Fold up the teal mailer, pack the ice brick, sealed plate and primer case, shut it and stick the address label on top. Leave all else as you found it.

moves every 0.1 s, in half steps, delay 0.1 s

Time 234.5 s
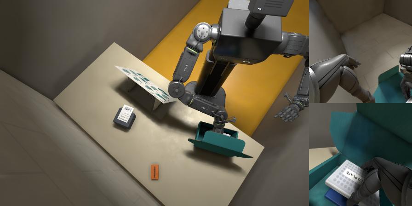C570 R584790292521597487472493404080t511490603i518585606m504585606r490585603l477589585e515729353 L655746315420534451522593528081t512510603i518412605m503411606r490410603l476412586e714725407

R498504502t502544501r500491501
R496534503
R495566503
R493582504500502500500e523532514
R493576504e525528511
R495558503
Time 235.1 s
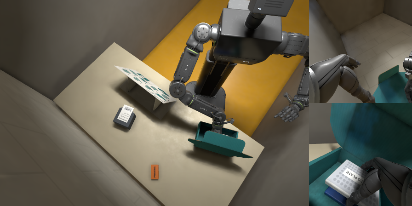C570 R583798292521597487471493404080t513490603i517585606m503584607r489584603l477589585e518732355 L655746315420534451522593528081t512510603i518412605m503411606r490410603l476412586e714725407

R496542503t501533503i499481503m500490500r500493501
R499524504t500511502i500494501m500497500r500498500
Rt500499500i500501500m500501500r500501500
Rt499499499m500501500r500501500l500502499
Rt499498499i500501500m500502500r500502500l500503498
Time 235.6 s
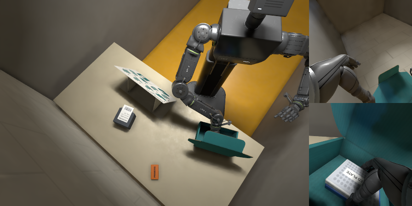C570 R583807292521597487471493405080t513489603i517586605m503585606r489585603l477589585e521736356 L655745315420534451522593528081t512510603i518412605m503411606r490410603l476412586e714725407

Rt500499499i500501500m500502499r500503500l500503498
Rt500496498i500507496m500507497r500508497l500504497
Rt499495496i500511494m500508496r500508496l500505496
Rt499495497i500509495r500507496l500503497
Rt500498499i500505497m500504498l500501499
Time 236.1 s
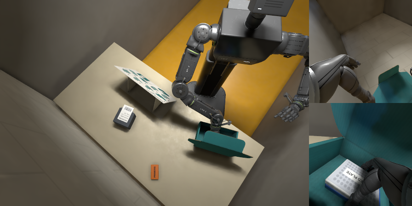C570 R583807293521597487471493405080t513483600i517591603m503592604r489592601l477593582e521736356 L655746315420534451522593528081t512510603i518412605m503411606r490410603l476412586e714725407

Rt500501501i500502498l499500500
Ri501501499l499501499
Rt500501500i501502498
Rt500501500
Ri500503498
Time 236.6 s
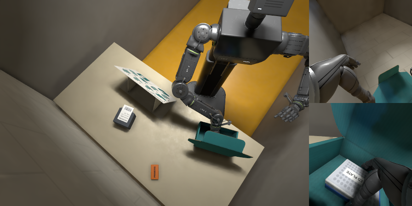C570 R583807293521597487471493405080t513483600i517593603m503596602r489596599l477592583e521736356 L655746315420534451522593528081t512510603i518412605m503411606r490410603l476412586e714725407

Ri500503498
Ri500503498
Ri500503498
Ri500503498
Ri500504498
hold
hold
Ri500503498
Ri500503498
Ri500503498
hold
hold
hold
hold
hold
Rl499502498
hold
hold
hold
hold
hold
hold
hold
hold
hold
Ri500503498
Rl500503498
hold
Rl500502499
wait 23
R500454510
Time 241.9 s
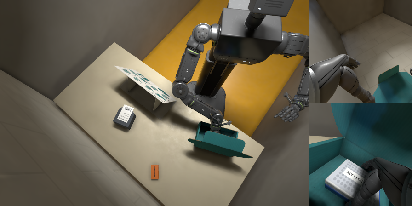C570 R583807293521597487471493405080t513483600i517593603m503596602r489596599l476594581e521736356 L655746315420534451522593528081t512510603i518412605m503411606r490410603l476412586e714725407

R500410518t500501501i500502499m500499501r500499501l500498501e463466489
R488378533500496502500e441452492
R468382543501492504500t500503502i500498501m500497502r500498501l500498501e428444498
R436408556504486509500t500503501i500497501m500499500r500496502l500497503e411444516
R408436562507480513500t500512503i500491503m500496500r500493503l500494504e399440533
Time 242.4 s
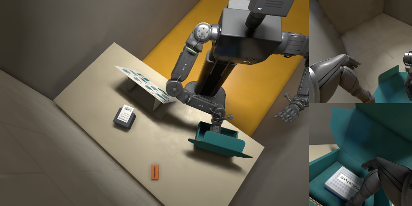C570 R580789298520597487473492404080t512485601i517591603m503594603r489595600l477592582e512729356 L655746315420534451522593528081t512510603i518412605m503411606r490410603l476412586e714725407

R391458565508476517500t500505502i501497501m500495502r500496502l500496503e394438550
R382464563508474517500i501498500m500496502r500496501l500496502e396432560
R379458549509472516500i500501500r500497500l500499501
R380444533510472518500t500501501m500497501r500498500
R384428513510472518500t500501500i500498501l500499501
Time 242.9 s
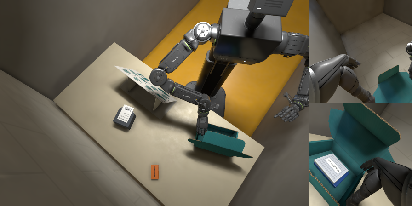C570 R557779310510599494491495400080t512491603i518587605m503589605r489587602l477587586e491716366 L655745315420534451522593528081t512510603i518412605m503411606r490410603l476412586e714725407

R387418498506474517500t500510502i500492502m500496501
R390412492498474511500t500502501i500501500m500501500
R392410489489472504500t501510503i500497501m500498500
R390410490479470498500t500496500i500504499m500501500
R390410490474470493500t500496499
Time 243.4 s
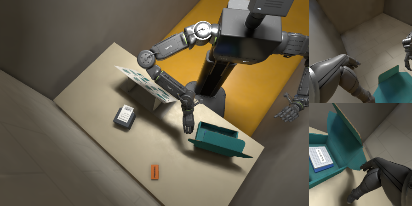C570 R533762309502600495512495401075t513498605i518584606m503586606r489587602l477586587e476699381 L655745315420534451522593528081t512510603i518412605m503411606r490410603l476412586e714725407

R390412490472470491500i500503499
R390412490472470491500m500500499
R394416491470470492500
R396418491470472492500
R396418489470474492500
